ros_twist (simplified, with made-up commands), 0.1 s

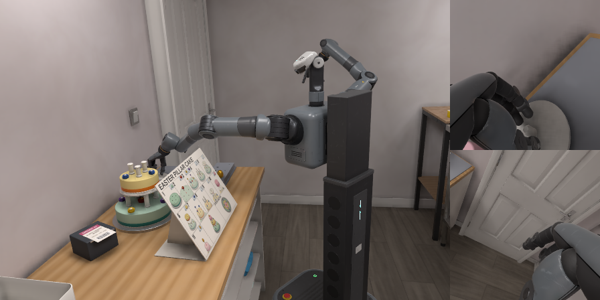R 462 -529 435, -1 0 -100, 90 43 -1, 71, tips 17 -13 122, 29 104 124, 6 43 75, -13 40 66. L 778 431 44, 3 5 -100, -89 -45 -5, 26, tips 17 -26 124, 25 -68 125, 6 -68 125, -13 -40 67. Base. Camera -852 1237 671, 75 -59 -29, -64 -77 -8

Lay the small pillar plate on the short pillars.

right_twist: {linear: {x: 0.000, y: 0.000, z: 0.000}, angular: {x: 0.00, y: 0.00, z: 0.00}}
right_gripper: {position: 0.070}
right_thumb: {thumb_x: 0.000, thumb_y: 0.000, thumb_z: 0.000}
right_index: {index_x: 0.000, index_y: 0.000, index_z: 0.000}
right_middle: {middle_x: 0.000, middle_y: 0.000, middle_z: 0.000}
right_ring: {ring_x: 0.000, ring_y: 0.000, ring_z: 0.000}
left_twist: {linear: {x: 0.001, y: 0.002, z: -0.014}, angular: {x: 0.00, y: 0.00, z: 0.00}}
left_gripper: {position: 0.018}
left_thumb: {thumb_x: 0.000, thumb_y: -0.015, thumb_z: 0.000}
left_index: {index_x: -0.002, index_y: 0.021, index_z: 0.001}
left_middle: {middle_x: 0.000, middle_y: 0.026, middle_z: 0.001}
left_ring: {ring_x: 0.000, ring_y: 0.000, ring_z: 0.000}
cmd_vel: {linear: {x: 0.000, y: 0.000}, angular: {z: 0.00}}
